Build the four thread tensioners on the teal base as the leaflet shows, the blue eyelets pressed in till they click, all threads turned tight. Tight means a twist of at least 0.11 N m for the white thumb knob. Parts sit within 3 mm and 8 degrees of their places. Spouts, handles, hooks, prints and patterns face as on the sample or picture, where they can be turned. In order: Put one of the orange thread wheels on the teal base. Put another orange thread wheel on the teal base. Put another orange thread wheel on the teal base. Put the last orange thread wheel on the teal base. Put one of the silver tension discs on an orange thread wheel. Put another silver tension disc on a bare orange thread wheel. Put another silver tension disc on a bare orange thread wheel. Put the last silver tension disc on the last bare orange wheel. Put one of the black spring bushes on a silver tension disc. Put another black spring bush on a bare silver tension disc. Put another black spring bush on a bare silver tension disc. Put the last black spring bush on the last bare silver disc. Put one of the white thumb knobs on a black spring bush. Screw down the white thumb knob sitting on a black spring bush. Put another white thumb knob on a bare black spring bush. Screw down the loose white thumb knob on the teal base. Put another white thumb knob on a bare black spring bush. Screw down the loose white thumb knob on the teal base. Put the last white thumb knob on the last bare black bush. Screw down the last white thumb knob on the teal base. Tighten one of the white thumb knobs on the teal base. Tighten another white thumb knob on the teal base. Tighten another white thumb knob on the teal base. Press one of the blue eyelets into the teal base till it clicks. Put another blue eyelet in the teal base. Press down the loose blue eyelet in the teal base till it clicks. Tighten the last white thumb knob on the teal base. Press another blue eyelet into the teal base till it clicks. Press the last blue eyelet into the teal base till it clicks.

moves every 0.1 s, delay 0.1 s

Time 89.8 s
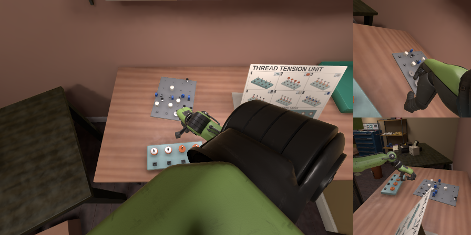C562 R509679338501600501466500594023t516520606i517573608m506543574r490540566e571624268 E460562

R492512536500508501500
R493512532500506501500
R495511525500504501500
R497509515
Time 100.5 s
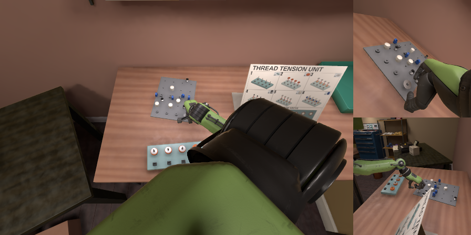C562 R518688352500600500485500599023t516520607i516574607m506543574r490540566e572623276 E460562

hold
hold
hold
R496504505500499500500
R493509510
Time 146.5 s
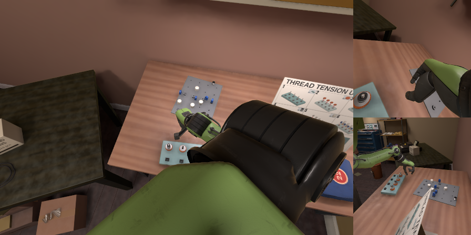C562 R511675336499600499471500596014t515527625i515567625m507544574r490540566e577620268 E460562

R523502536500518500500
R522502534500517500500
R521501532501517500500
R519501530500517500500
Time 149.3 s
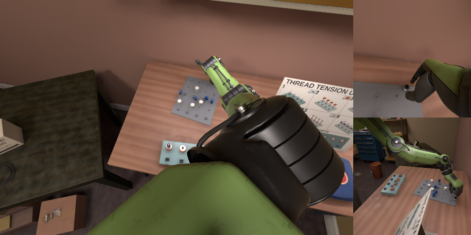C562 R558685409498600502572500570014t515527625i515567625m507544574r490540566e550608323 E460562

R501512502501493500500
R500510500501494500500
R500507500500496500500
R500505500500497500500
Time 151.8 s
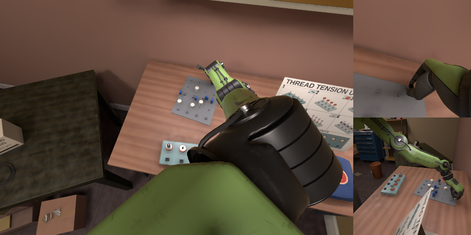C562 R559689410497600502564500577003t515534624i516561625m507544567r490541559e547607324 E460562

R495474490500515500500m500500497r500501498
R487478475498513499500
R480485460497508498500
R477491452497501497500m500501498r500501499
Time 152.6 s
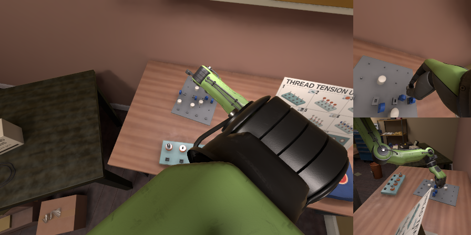C562 R545676381503600498568499573004t515534624i516561625m507545562r490543556e567616302 E460562

R483499470498481499500
R485499473499481499500
R486499474499481499500
R487499475499481500500
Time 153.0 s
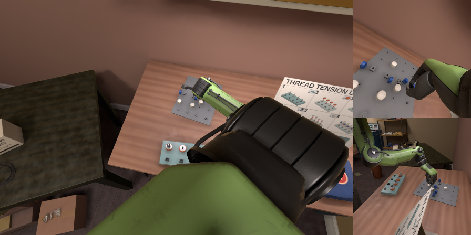C562 R540675370506600497547500588004t515534624i516561625m507545562r490543556e573616295 E460562

R487498475500481500500
R487498475500482500500
R487498474500482500500
R487498473500481500500
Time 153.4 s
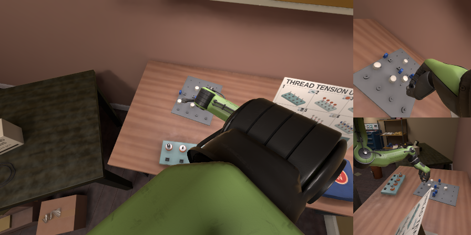C562 R534674358507600499518500598004t515534624i516561625m507545562r490543556e582614286 E460562

R487498472500481500500
R486498471500482501500
R485497469500482501500
R484497466499482501500
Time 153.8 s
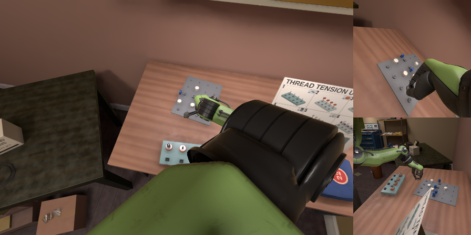C562 R528672346506600501489500599004t515534624i516561625m507545562r490543556e588611278 E460562

R483497463499482502500
R481496458499482503500
R480495453499483503500
R479495450498485504500
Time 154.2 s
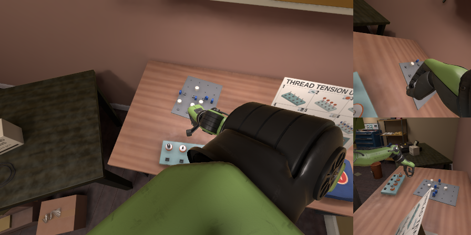C562 R519670329502600501463500593004t515534624i516561625m507545562r490543556e590610267 E460562

R479496451498487504500
R481497456498490503500
R485499464498493502500
R490503476499496502500
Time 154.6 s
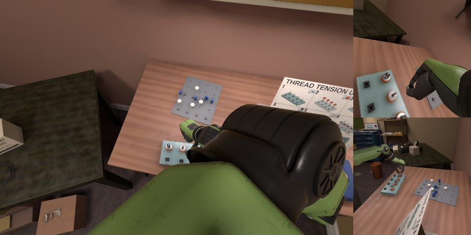C562 R511669311498600499449500586004t515534624i516561625m507545562r490543556e585613248 E460562

R495506486
R498505493
hold
R500500498500500500500
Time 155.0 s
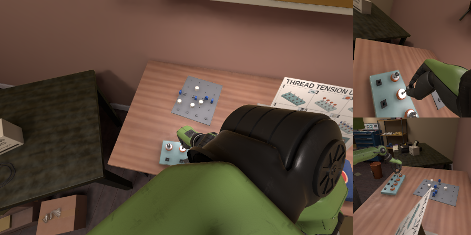C562 R509670307497600498448500585004t515534624i516561625m507545562r490543556e582613243 E460562

R500500499
hold
R500504500
R501508500
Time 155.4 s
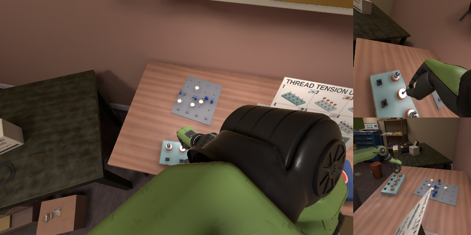C562 R510671307497600498447500585004t515534624i516561625m507545562r490543556e582614242 E460562

R501508500
R500507500
R500506500t502511496
R500505500
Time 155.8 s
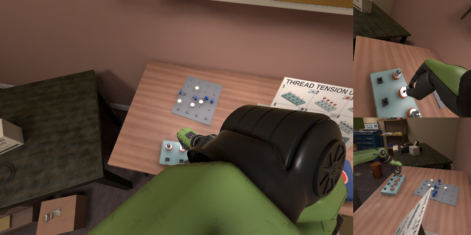C562 R510674307497600498447500585004t515534624i516561625m507545562r490543556e581614242 E460562

R499503500
R499503500
R500502500
hold
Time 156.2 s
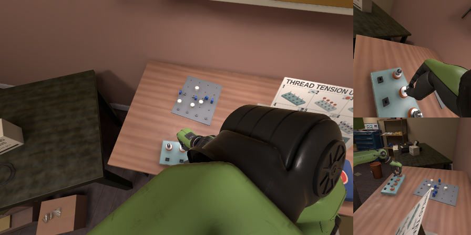C562 R510676307497600498447500585004t516534624i516561625m507545562r490543556e581614241 E460562

hold
R500505500
R500510500
R500512500500500500500t500510497i501488496
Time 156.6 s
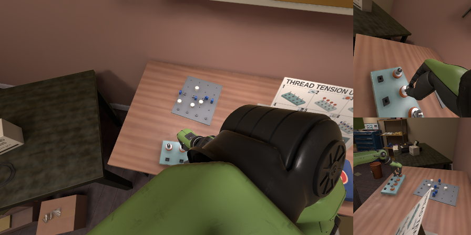C562 R510678307497600498447500585004t516534624i516561625m507545562r490543556e580615241 E460562

R500511500
R500508500
R500505500
R500503500
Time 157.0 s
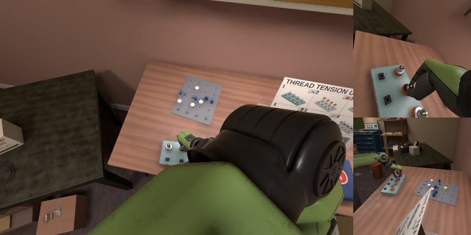C562 R510681307497600498447500585004t516534624i515561625m507545562r490543556e579615240 E460562

hold
hold
R500500500t500508498i501492498
Rt500503499i500497499
Rt500499500i500501500
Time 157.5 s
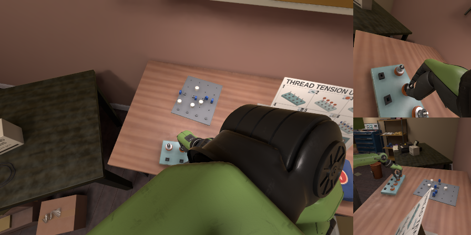C562 R510682307497600498447500585004t516534624i515561625m507545562r490543556e578616240 E460562

Rt500498500i500502500
Rt500497500i500503500
Rt500496500i500504500
Rt500495500m500499505r500498504
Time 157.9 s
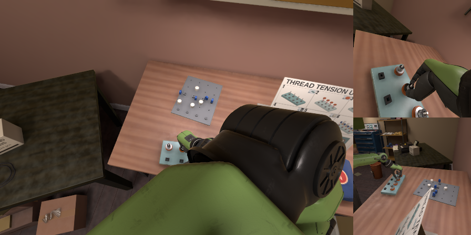C562 R510682307497600498447500585010t516530624i515565625m507545562r490543556e578616240 E460562

Rm500499506r500499505
Rt499498500m499500507r500499505
Rm499498505r500499505
Rm500498504r500499505
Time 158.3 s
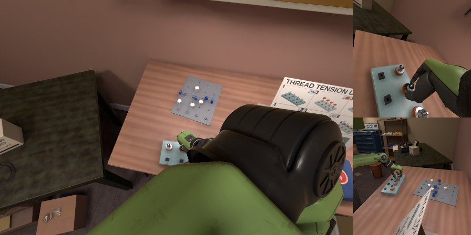C562 R510682307497600498447500585013t515527624i515567626m506544570r490541562e578616240 E460562

Rm500499503
R500498500
R500490500m500501502
R500483499
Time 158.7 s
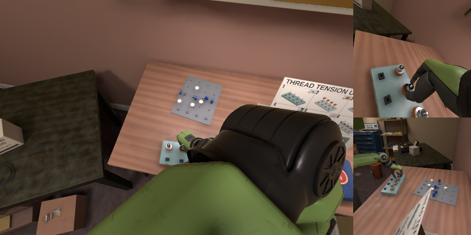C562 R510680307497600498447500585013t515527624i515567626m506543573r490541566e579615241 E460562

R500481500
R500484500m500501501
R499490500
hold
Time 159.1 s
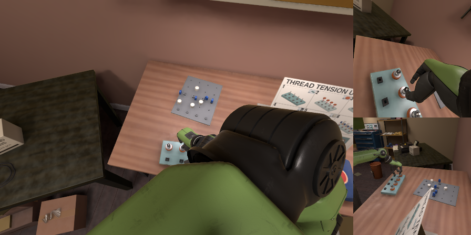C562 R510674307497600498447500585013t515527624i515567626m507543574r490541566e581614242 E460562

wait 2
Rt500499500i500503500
Rt500491502i500512502m499501512
Rt500477502i501524502m498511533
Rt500468499i504529499m497540546
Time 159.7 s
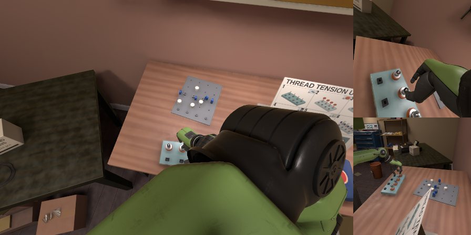C562 R510673307497600498447500585023t515521626i515575627m506543582r490541566e581614242 E460562

Rt500471497i504524497m500559536
Ri507515497m502545516
Ri505507498m503527502
hold
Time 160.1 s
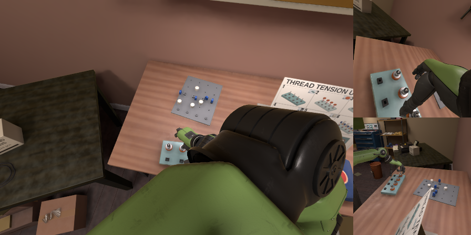C562 R510673307497600498447500585096t515489623i522605625m506599626r490541566e581614242 E460562

Rm500505500
hold
R500500502t500512501i501494500m500491500
R500501507500501500500t500516501i501491500m500488500
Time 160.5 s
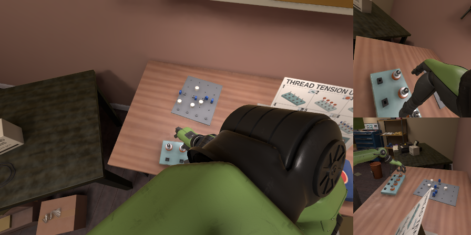C562 R510673307497600498447500585096t515491624i523601626m506604625r490541566e581614242 E460562

R500502515500503500500t500514501m500489500
R499502525500506500500t500511500i500491499m500488500
R498502531500507500500t500513500i500490500m500488500
R498503534500508499500t500512500i500489500m500488500
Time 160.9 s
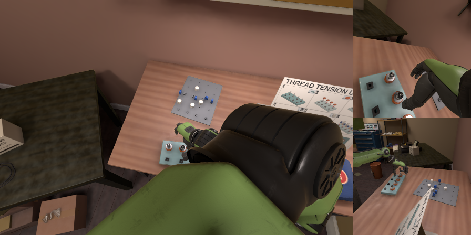C562 R509674317497600499454500589063t515509625i524587626m506588625r490541566e580617251 E460562

R498503535500509499500t500511500i500488500m500488500
R499503535500509499500t500509500i500488500m500488500
R499503535501509500500t500501500i500499500m500498500
R499502535501509500500t500507499i499497499m500496499r500500498
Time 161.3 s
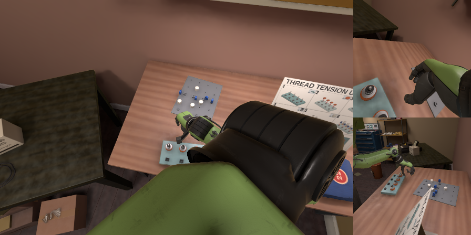C562 R509676332498600499466500594039t515520625i524574626m506575626r490541566e576621262 E460562

R499502535500509499500t500499500i500498500m500499500r500500501
R499503535500509499500t500503499i500495499m500496499r501500500
R499503535501508499500t500499500i500498500m500498500r500500501
R499502535501508500500t500504500
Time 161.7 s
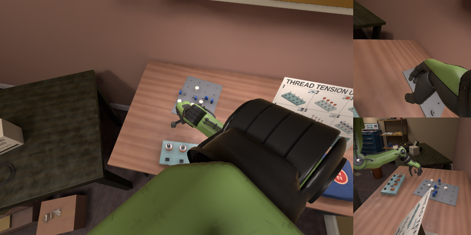C562 R508678347499600500479500598034t515523624i524571625m506572625r490541566e569624273 E460562

R499502534500508500500t500500501
R499502534500508499500t500503500i500498500m500499500
R499502535500507499500t500498500i500499500
R499503535501506499500
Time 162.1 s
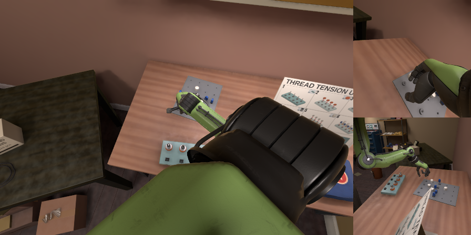C562 R508679362499600500491500600032t515524624i524570625m506571625r490541566e562626284 E460562

R500504532501505500500t500498500i500501500
R500504526500504500500
R500505518
R500506510
